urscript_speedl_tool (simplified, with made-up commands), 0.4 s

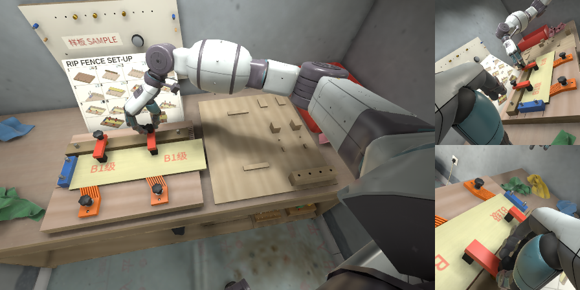R -253 523 470, 1 100 -1, -91 1 -41, 21, tips 23 38 153, 34 78 154, 8 80 154. L -711 413 187, 26 94 23, -71 35 -62, 119, tips 21 14 152, 30 -130 154, 6 -130 154. Base. Head -27 54. Camera 654, 0 81 59, 100 0 0

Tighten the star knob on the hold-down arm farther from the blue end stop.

right: speedl(in_tool([0.002, -0.002, 0.000, 0.00, -0.02, 1.42]), a=5)
right: rq_move(242)
right: set_thumb([-0.001, -0.012, 0.005])
right: set_index([0.003, 0.002, 0.000])
right: set_middle([0.001, 0.004, 0.002])
left: speedl(in_tool([0.000, 0.000, 0.000, 0.00, 0.00, 0.00]), a=5)
left: rq_move(0)
left: set_thumb([0.000, 0.000, 0.000])
left: set_index([0.000, 0.000, 0.000])
left: set_middle([0.000, 0.000, 0.000])
set_base([0.000, 0.000, 0.000])
set_head([0.00, 0.00])
